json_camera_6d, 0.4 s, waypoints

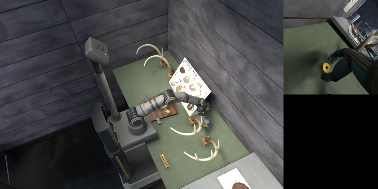R 507 244 1569, 10 61 79, 37 71 -60, 45, tips 13 10 104, 20 68 105, 5 68 105. Base. Camera 1460, -9 -61 -79
{"arm": {"position": [0.507, 0.244, 1.569], "rotation": [0.926, -0.345, 0.154, 0.365, 0.715, -0.596], "gripper": 0.045, "thumb": [0.013, 0.010, 0.104], "index": [0.020, 0.068, 0.105], "middle": [0.005, 0.068, 0.105]}, "base": [0.000, 0.000, 0.000]}

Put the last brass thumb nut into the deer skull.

{"arm": {"position": [0.508, 0.252, 1.579], "rotation": [0.927, -0.340, 0.157, 0.363, 0.712, -0.601], "gripper": 0.046, "thumb": [0.013, 0.010, 0.104], "index": [0.020, 0.068, 0.105], "middle": [0.005, 0.068, 0.105]}, "base": [0.000, 0.000, 0.000]}
